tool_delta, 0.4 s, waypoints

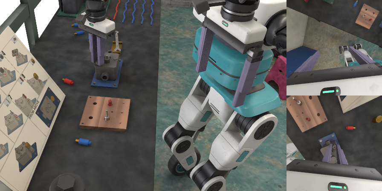R -131 638 979, 0 100 0, -82 0 58, 19. L 197 422 577, 0 100 0, -44 0 90, 128. Base. Camera 727, 4 63 78, 100 -6 0

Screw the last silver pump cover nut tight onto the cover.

R500500501500500497481 L500500500 B500500500
